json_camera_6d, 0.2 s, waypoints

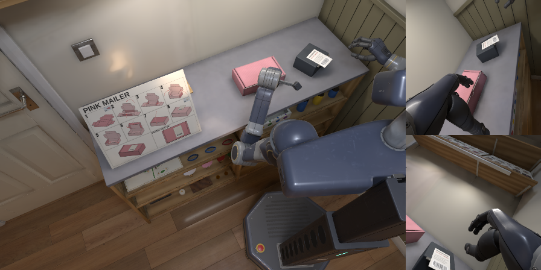R 639 -361 1205, -59 -25 77, -43 -71 -56, 26, tips 15 26 124, 23 67 125, 6 68 125, -10 40 66, -21 39 60. L 297 -204 1214, 7 41 91, -35 86 -37, 96, tips 15 12 123, 23 -106 124, 6 -106 125, -10 -40 66, -22 -39 60. Base. Camera 1961, -4 -47 -88
{"right": {"position": [0.639, -0.361, 1.205], "rotation": [-0.681, 0.660, -0.317, -0.428, -0.710, -0.559], "gripper": 0.026, "thumb": [0.015, 0.026, 0.124], "index": [0.023, 0.067, 0.125], "middle": [0.006, 0.068, 0.125], "ring": [-0.010, 0.040, 0.066], "little": [-0.021, 0.039, 0.060]}, "left": {"position": [0.297, -0.204, 1.214], "rotation": [0.934, 0.295, -0.201, -0.351, 0.862, -0.366], "gripper": 0.096, "thumb": [0.015, 0.012, 0.123], "index": [0.023, -0.106, 0.124], "middle": [0.006, -0.106, 0.125], "ring": [-0.010, -0.040, 0.066], "little": [-0.022, -0.039, 0.060]}, "base": [0.000, 0.000, 0.000]}

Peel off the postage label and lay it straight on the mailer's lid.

{"right": {"position": [0.635, -0.348, 1.242], "rotation": [-0.681, 0.659, -0.318, -0.401, -0.700, -0.591], "gripper": 0.026, "thumb": [0.015, 0.026, 0.124], "index": [0.023, 0.067, 0.125], "middle": [0.006, 0.068, 0.125], "ring": [-0.010, 0.040, 0.066], "little": [-0.021, 0.039, 0.060]}, "left": {"position": [0.297, -0.204, 1.214], "rotation": [0.934, 0.295, -0.201, -0.351, 0.862, -0.366], "gripper": 0.096, "thumb": [0.015, 0.013, 0.122], "index": [0.023, -0.106, 0.124], "middle": [0.006, -0.106, 0.125], "ring": [-0.010, -0.040, 0.066], "little": [-0.021, -0.039, 0.060]}, "base": [0.000, 0.000, 0.000]}
